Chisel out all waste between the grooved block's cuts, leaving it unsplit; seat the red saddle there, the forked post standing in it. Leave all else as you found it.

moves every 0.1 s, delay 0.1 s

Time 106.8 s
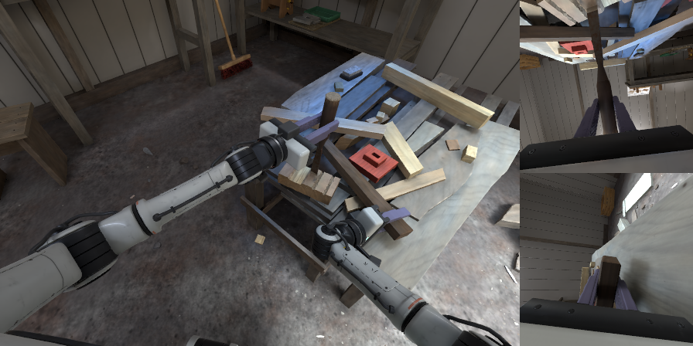C549 R598646340589525539477597491030e572601253 L545594378577508563436500577032e431590291 E510549

hold
hold
R499491500501499501500
R498481500503499502500
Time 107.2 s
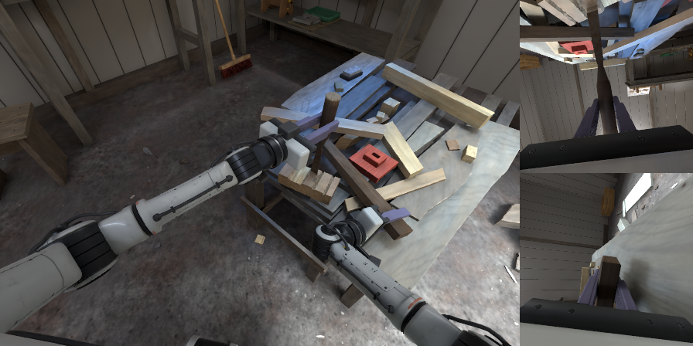C549 R598646340589525538477597491030e571601253 L545594378577508563436500577032e431590291 E510549

R498472502506500502500
R499470501508501502500
R501466500508500501500
R505462500508500500500e519496497
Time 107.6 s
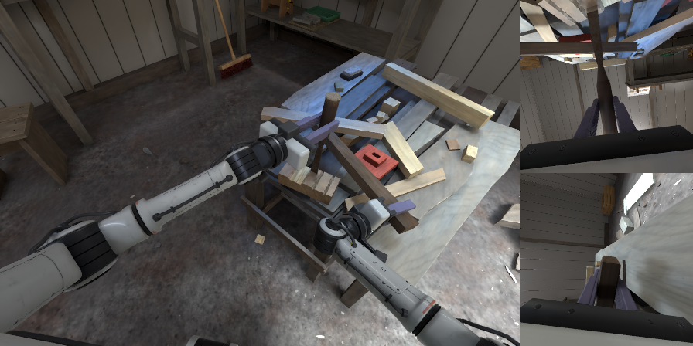C549 R597635340588525541475597495030e576601251 L544594378577508563436500577032e431590291 E510549

R509458499508500498500
R511456499508500497500
R511456499508499497500
R511456499508499497500
